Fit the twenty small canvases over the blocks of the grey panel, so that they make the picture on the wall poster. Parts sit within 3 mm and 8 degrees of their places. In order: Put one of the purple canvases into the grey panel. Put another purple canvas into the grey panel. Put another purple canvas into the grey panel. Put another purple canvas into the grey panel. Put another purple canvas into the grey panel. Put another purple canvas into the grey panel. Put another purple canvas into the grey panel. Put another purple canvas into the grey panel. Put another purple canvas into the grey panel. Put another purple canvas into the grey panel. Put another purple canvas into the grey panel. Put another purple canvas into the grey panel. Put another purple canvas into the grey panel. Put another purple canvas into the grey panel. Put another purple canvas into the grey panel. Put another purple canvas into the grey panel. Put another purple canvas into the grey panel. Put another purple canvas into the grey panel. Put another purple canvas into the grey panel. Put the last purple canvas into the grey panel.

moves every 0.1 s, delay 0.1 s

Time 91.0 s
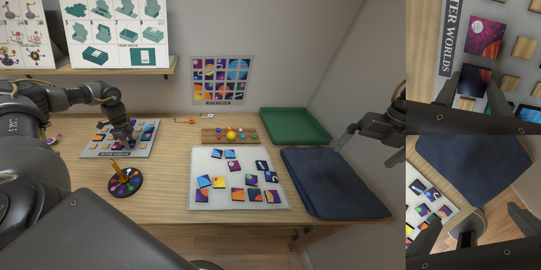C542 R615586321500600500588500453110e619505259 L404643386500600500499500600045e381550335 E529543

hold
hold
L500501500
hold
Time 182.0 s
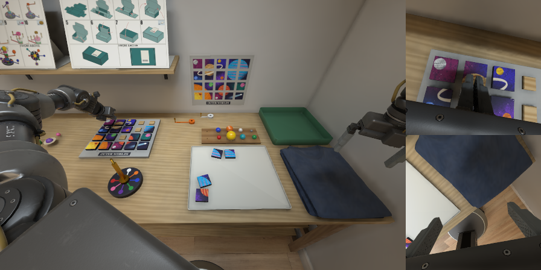C542 R615586321500600500588500453110e619505260 L371632429502582558600500496000e376554330 E529543

L559495479492505500500
L559496478492505500500
L559498479492505501500e510492509
L559499479492505501500e514489513
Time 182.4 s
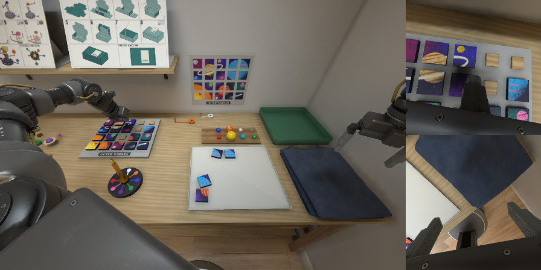C542 R615586321500600500588500453110e619505260 L391630422505586550600500491000e375552329 E529543

L558500479492505501500
L559500478492505501500
L558501479492505501500
L558502479492505501500
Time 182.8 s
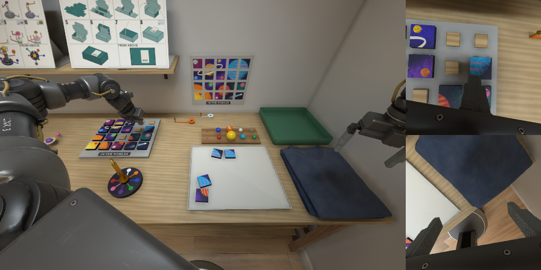C542 R615586321500600500588500453110e619505259 L417630413506592540599500483000e381548335 E529543

L558502479493505501500
L558502479493505501500
L557502478493505502500e538491523
L558503478493505502500
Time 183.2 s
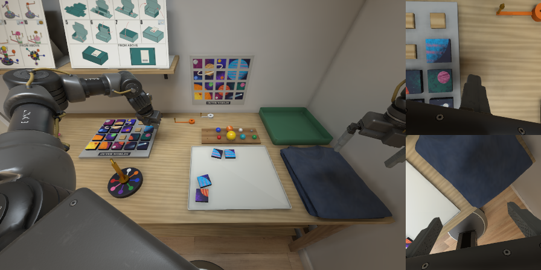C542 R615586321500600500588500453110e619505259 L437630405507595531597500477000e393546344 E529543

L557503479495503501500
L557504480
L556504481
L557505481
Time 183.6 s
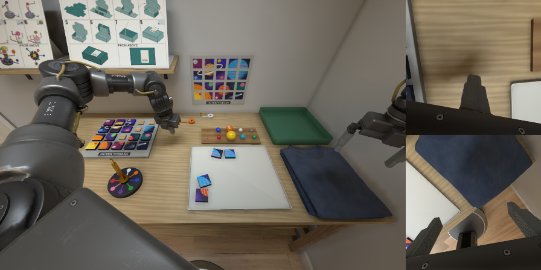C542 R615586321500600500588500453110e619505259 L463632396507597523596500472000e408544352 E529543

L557506480e546499513
L558507480
L557508481
L556509481
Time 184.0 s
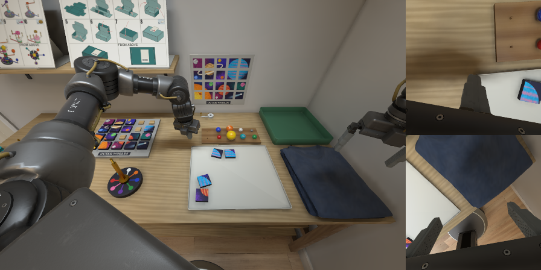C542 R615586321500600500588500453110e619504259 L486634388507597523596500472000e427543358 E529543

L556511481
L554512482
L547513484
L537512487e540506497
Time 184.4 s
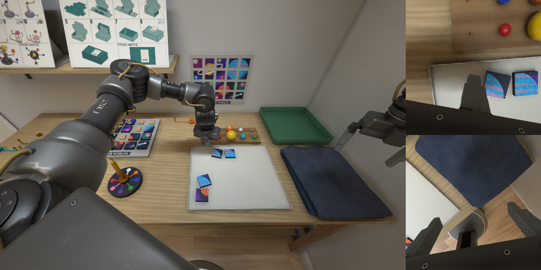C542 R615586321500600500588500453110e619504259 L508638381507597523596500472000e448547359 E529543

L521507493e522504498
L508503497e509502499
Le500501500
hold
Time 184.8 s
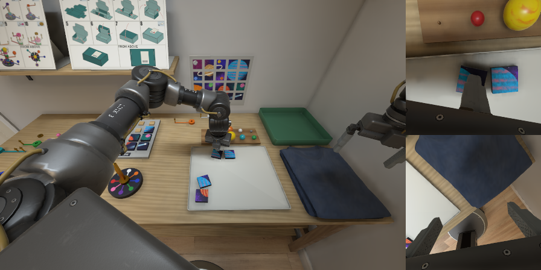C542 R615587321500600500588500453110e619505260 L518643378507597523596500472000e458551359 E529543

hold
L501503499
L501507499500499500500
L501510499
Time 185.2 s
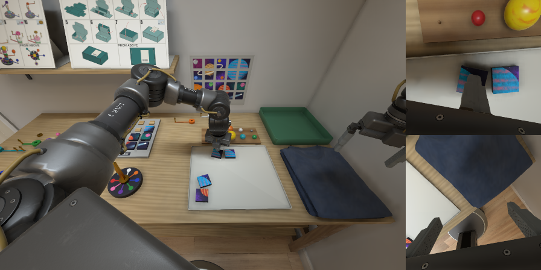C542 R615586321500600500588500453110e619505259 L518642378507597523596500472000e458550359 E529543

L500510500
L500509500
L499507500
L496504502
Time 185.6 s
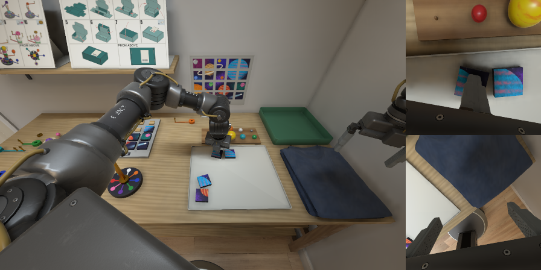C542 R615586321500600500588500453110e619505259 L518646378507597523596500473000e459552359 E529543

L492503506
L489502509
L488502510
L491502507
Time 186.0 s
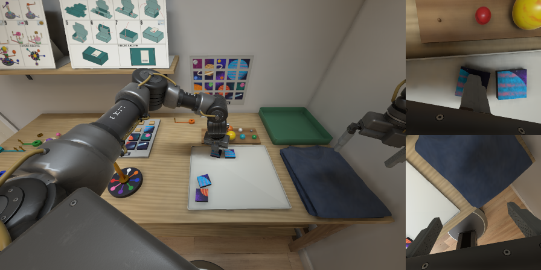C542 R615586321500600500588500453110e619505260 L516646380507597523596500473000e457553359 E529543

L496499503500500500540
L499495501500500500540
L500491500501500500540
L500490499506500499540
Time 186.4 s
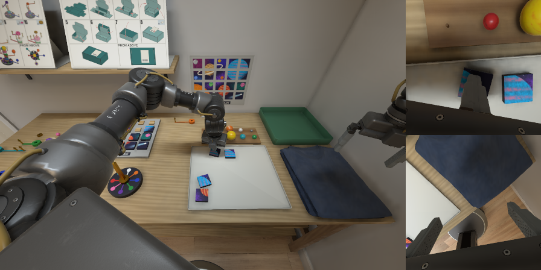C542 R615586321500600500588500453110e619505260 L514646381507597523596500473000e455552359 E529543

L500490498512500497540
L500492498516500496532
L501494497516500495500
L501496496516500495500
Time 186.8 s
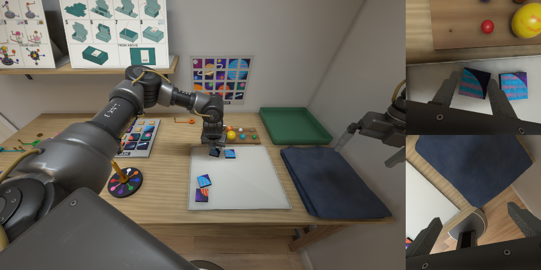C542 R615586321500600500588500453110e619505260 L514642381510593536596500473057e453551359 E529543

L500498496516500495500
L500499497516500496500
L501501498515500496500
L501501499510501497500
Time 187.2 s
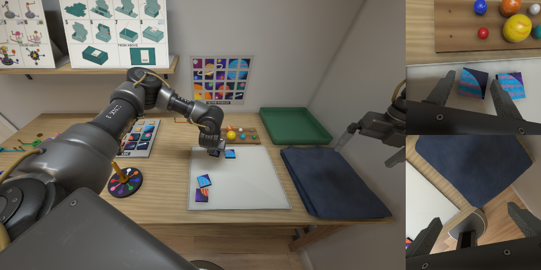C542 R615586321500600500588500453110e619505259 L514641379515583553596500473060e454552359 E529543

hold
hold
hold
L500506500e502501501
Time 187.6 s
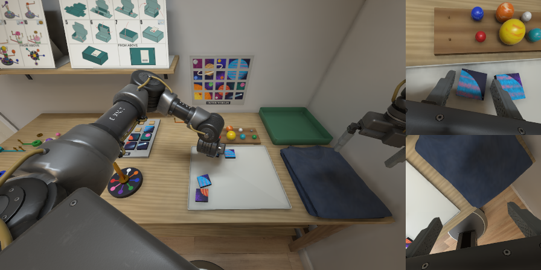C542 R615586321500600500588500453110e619505259 L514641379518576562596500472060e455554359 E529543

L501511500
L501514500500501500500
L500512500
L499510500
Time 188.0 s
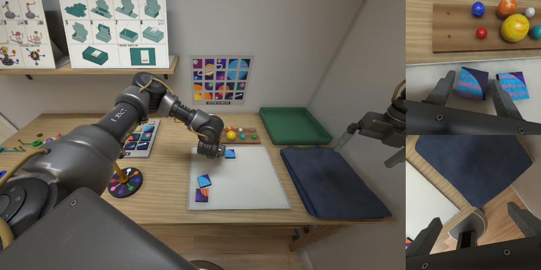C542 R615586321500600500588500453110e619505260 L515644379518576562596500472060e456556359 E529543

L500507500
hold
hold
hold
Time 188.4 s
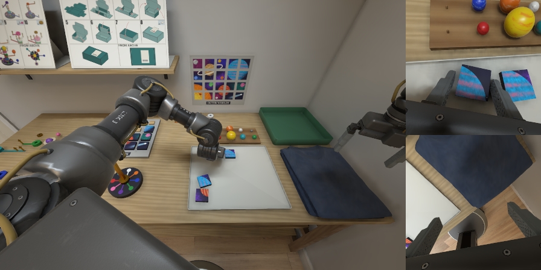C542 R615586321500600500588500453110e619505259 L515648379518576562596500471060e455559359 E529543

L500500500500500500483
hold
hold
hold
hold
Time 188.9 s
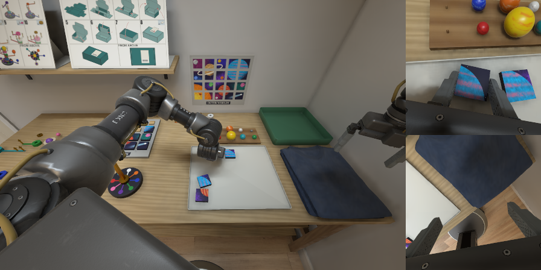C542 R615586321500600500588500453110e619505259 L515648379518576562596500471050e455559359 E529543

hold
hold
hold
L499486500500500500497
L497474498
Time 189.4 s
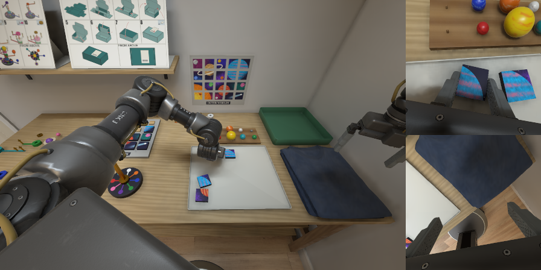C542 R615586321500600500588500453110e619505260 L515648379518576562596500471045e455559359 E529543

L482470491500498500500
L464477484500497500500
L449482485500496500500e475476501
L441485491500496500500e467472500
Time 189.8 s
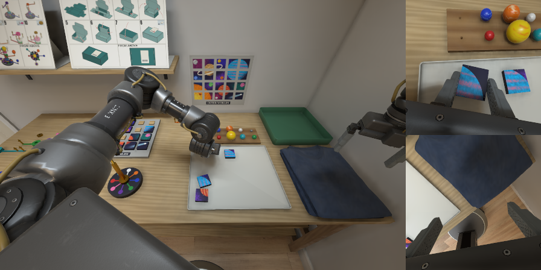C542 R615586321500600500588500453110e619505260 L508638376517576562596500473045e451552360 E529543

L439487499500495501500e454477497
L438489505500495501500
L439491513500495500500
L439494517499496500500
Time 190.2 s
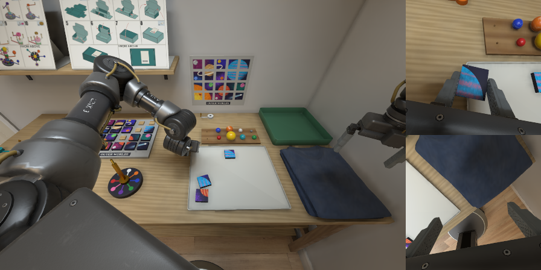C542 R615587321500600500588500453110e619505260 L485633374514576563598500479045e434544359 E529543

L441494522500496500500
L442495526500496500500
L446497529500496500500
L448499533500496500500
